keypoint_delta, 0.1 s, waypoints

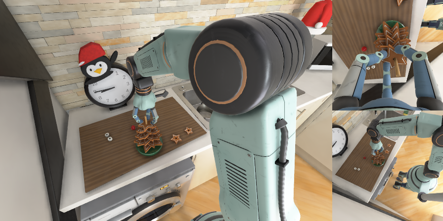R -85 449 430, 0 100 -1, -13 -1 -99, 28, tips 0 -10 146, 25 12 149, -26 12 149. Base. Camera 1539, 0 68 74, 100 0 0

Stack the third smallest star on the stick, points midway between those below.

R500500500500500506500500494t500490499i510506500m490506500 B500500500
